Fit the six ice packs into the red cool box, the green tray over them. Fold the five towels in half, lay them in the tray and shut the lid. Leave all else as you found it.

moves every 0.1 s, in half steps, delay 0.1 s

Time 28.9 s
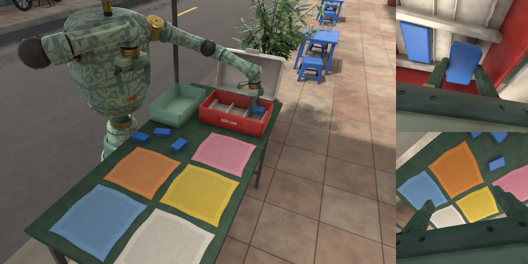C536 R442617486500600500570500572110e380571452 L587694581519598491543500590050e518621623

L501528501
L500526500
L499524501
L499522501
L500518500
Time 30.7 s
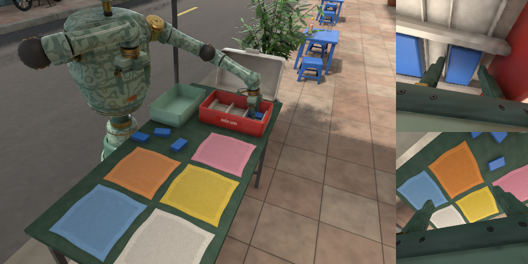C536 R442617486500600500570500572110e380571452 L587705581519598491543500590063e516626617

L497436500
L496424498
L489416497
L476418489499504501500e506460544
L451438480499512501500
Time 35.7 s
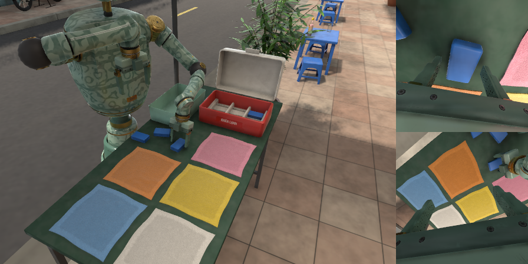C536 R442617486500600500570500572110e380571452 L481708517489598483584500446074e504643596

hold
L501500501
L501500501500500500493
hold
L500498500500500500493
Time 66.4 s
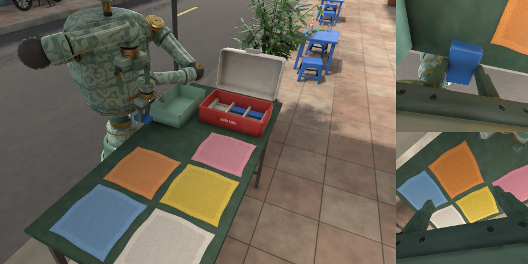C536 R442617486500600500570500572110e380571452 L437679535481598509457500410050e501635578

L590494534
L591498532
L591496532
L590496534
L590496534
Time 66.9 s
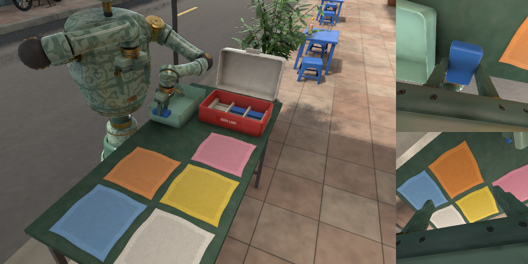C536 R442617486500600500570500572110e380571452 L461677543481598509456500410050e513630597

L591498532
L588496532e508486567
L588496532501502499500
L590496534
L590496534
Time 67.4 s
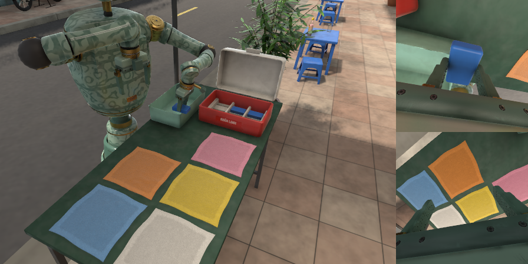C536 R442617486500600500570500572110e380571452 L485676551481598509456500410050e517626616

L590496534
L587496533
L584498539
L582502546
L575504556
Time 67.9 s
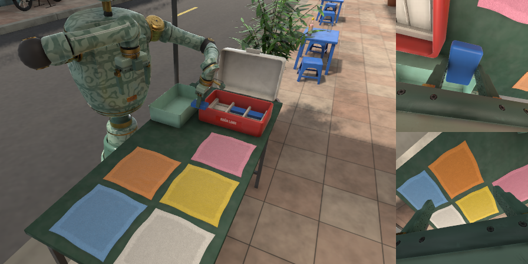C536 R442617486500600500570500572110e380571452 L509676561481598509456500410050e517620628

L569508564
L562510568
L556514568
L544530555
L527546538500502500500
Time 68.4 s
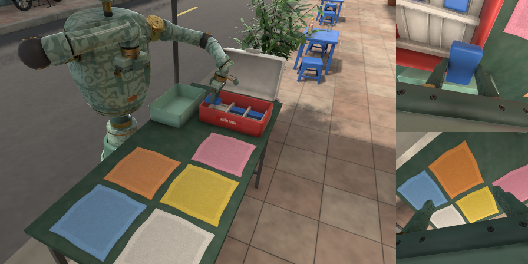C536 R442617486500600500570500572110e380571452 L527678577481598509456500410050e515616641

L512554519
L504552507
L500544503
L499534501
L499518499
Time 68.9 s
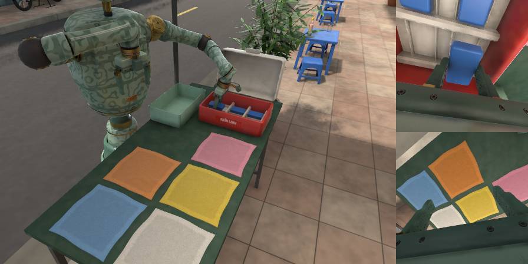C536 R442617486500600500570500572110e380571452 L531692583481598510455500411050e513620642

hold
hold
L499512501
L499524501
L500530500
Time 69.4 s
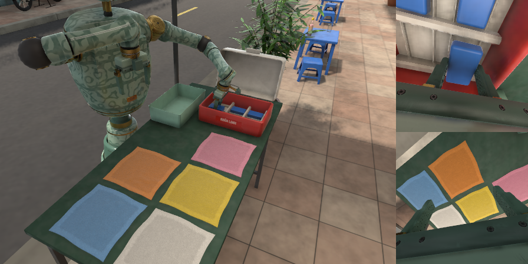C536 R442617486500600500570500572110e380571452 L531695583481598509455500411050e512622641

L500528500
L499524501
L501524501
L501520499
L501512499
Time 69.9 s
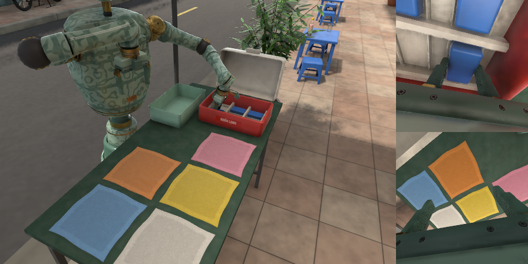C536 R442617486500600500570500572110e380571452 L530703583481598509455500411050e511626640

L501506499
hold
hold
hold
L501502499499500499512
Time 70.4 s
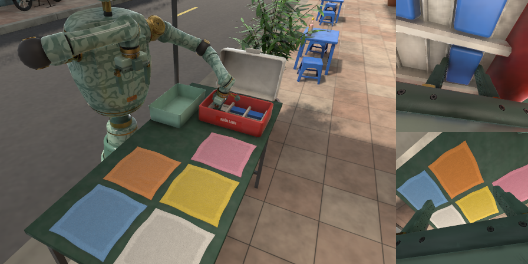C536 R442617486500600500570500572110e380571452 L531704583481598510455500411050e511627639

hold
hold
hold
hold
hold
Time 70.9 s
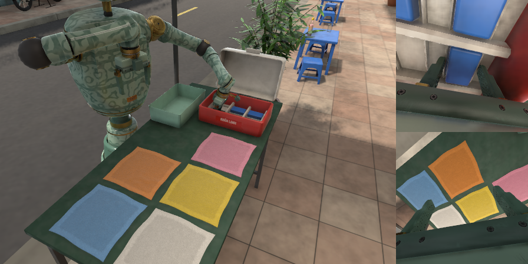C536 R442617486499600500570500572110e380571452 L531705582481598509455500411062e511627639

hold
L499478501
L499454501
L500432500
L499420499500498500500
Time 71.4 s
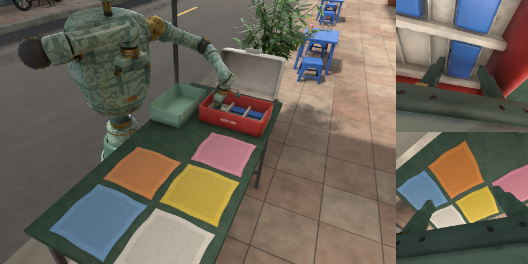C536 R442617486500600500570500572110e380571452 L531698583481598509455500411062e511624640

L500412497500494500500
L503408497500490500500
L507418496501480501500
L510434496500470503500
L513448493500466503500
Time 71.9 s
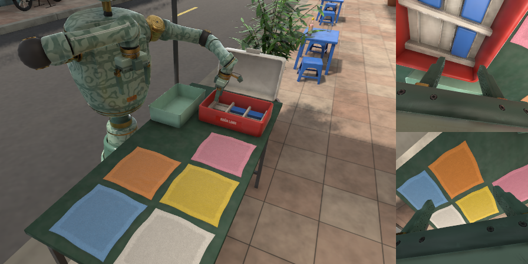C536 R442617486500600500570500572110e380571452 L532676582481598507466500406062e514614644

L513456493499466501500
L513460493499466501500
L513460493499464501500
L513460493499464501500
L513460493500466503500
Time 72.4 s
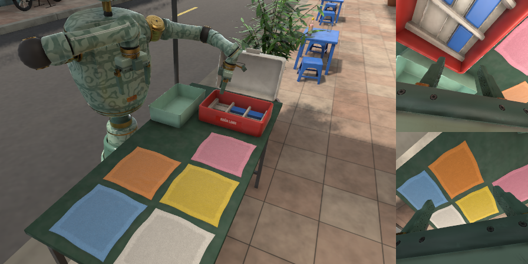C536 R442617486500600500570500572110e380571452 L536665580479598499497499400062e515609645

L513460493501466501500
L514460492500466500500
L513460493499466501500
L514460495499466501500
L514460495499466501500
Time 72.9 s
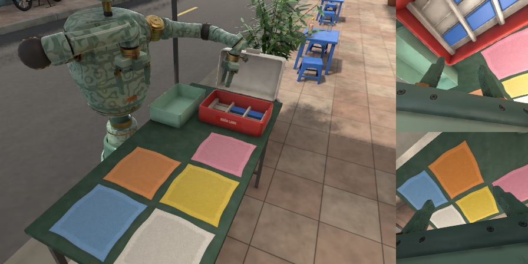C536 R442617486500600500570500572110e380571452 L539654578478597492529499404062e515605645

L514460492500466500500
L514460492500466500500
L513460493499466501500
L514460495499466501500
L514460495499466501500
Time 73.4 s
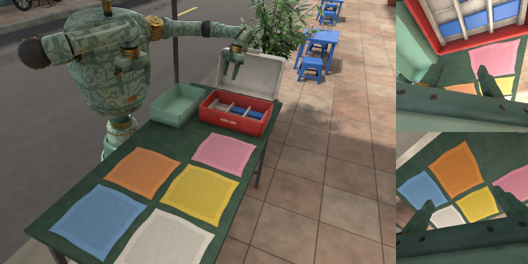C536 R442617486500600500570500572110e380571452 L543643576481597485558498418062e516602645

L516460493500466500500
L516460493500466500500
L514460492499466501500
L514460495499466501500
L514460495499466501500
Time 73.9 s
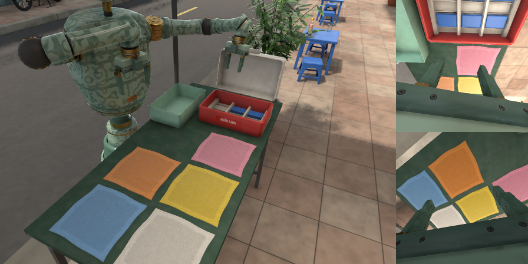C536 R442617486500600500570500572110e380571452 L548633574486597479581499441062e517599644

L516460493499466501500
L516460493500466500500
L514460495500466500500
L513464496499468501500
L513468496499472501500
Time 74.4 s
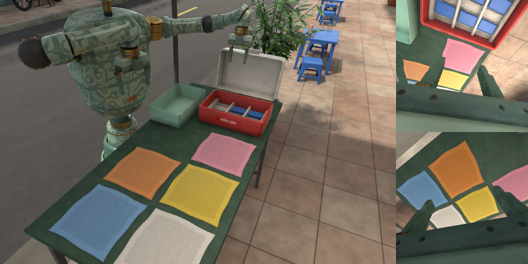C536 R442617486500600500570500572110e380571452 L552622573493597475595499469062e518595642

L510472496500476500500
L507476496500480500500
L506480497500484500500
L507484499500488500500
L504490499500492500500
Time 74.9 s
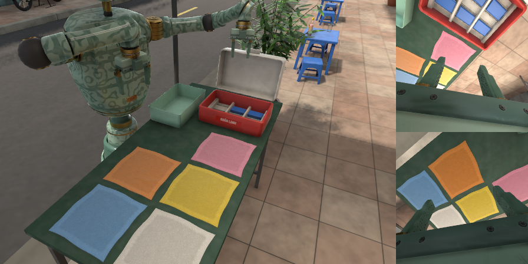C536 R442617486500600500570500572110e380571452 L555616572497597474599500488062e518592640

hold
hold
hold
B499502500
B498507500
B496514500
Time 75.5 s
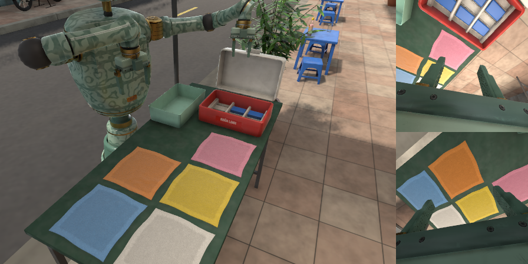C536 R442617486500600500570500572110e380571453 L555615572498597474600500491062e519592640

B493521500
B491527500
B489533499
B488538499
L500500503 B487541499
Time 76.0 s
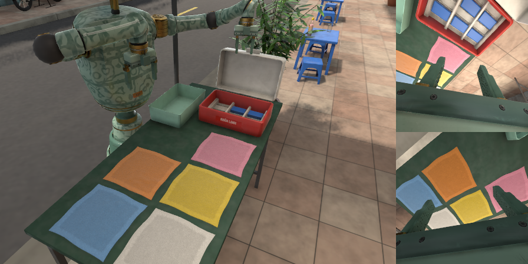C536 R448617499500600500570500572110e385571464 L561615584498597474600500490062e524592651

B486543500
B486544500
B486544500
B487542499
B488538499
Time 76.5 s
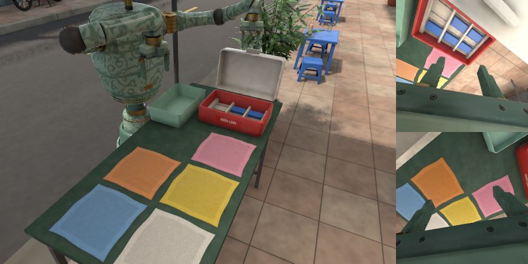C536 R459617521500600500570501572110e396571485 L572615606498597474600500490062e535592673

B489534500
B491529500
B493523500
B495515500
B497507500
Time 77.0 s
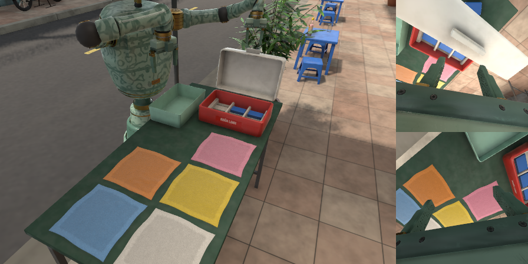C536 R467617536499600500570501572110e403571501 L580615621497597474600500490062e543592689

hold
hold
hold
hold
hold
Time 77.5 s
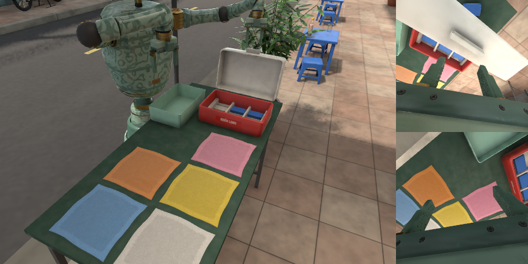C536 R467617537500600500570500572110e404571503 L580615622498597474600500490062e544592690

hold
L500498503500500500540
L507500519497498500540
L513502540496496501538
L521504560494494500500
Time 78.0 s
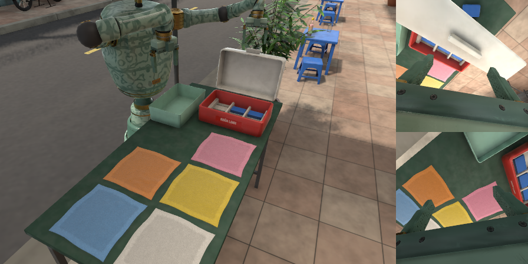C536 R467617537500600500570500572110e404571503 L581615624498596473600500491110e543592692

L528504573493492498500
L530504581492490500500
L532506586492490500500
L532512586490488501500
L529524580490488501500
